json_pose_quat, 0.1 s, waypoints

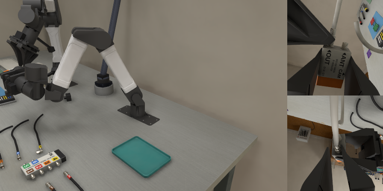R 346 -71 217, 61 -2 -79, -31 91 -27, 21. L 373 -57 194, 11 -99 11, -1 -11 -99, 44. Camera 689 890 495, -68 -60 -42, -66 75 0
{"right": {"position": [0.346, -0.071, 0.217], "rotation": [0.312, -0.195, 0.927, -0.078], "gripper": 0.021}, "left": {"position": [0.373, -0.057, 0.194], "rotation": [0.032, -0.045, 0.665, -0.745], "gripper": 0.044}}

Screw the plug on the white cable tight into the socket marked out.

{"right": {"position": [0.343, -0.066, 0.215], "rotation": [0.324, -0.236, 0.898, -0.181], "gripper": 0.006}, "left": {"position": [0.372, -0.058, 0.194], "rotation": [0.034, -0.049, 0.663, -0.746], "gripper": 0.035}}
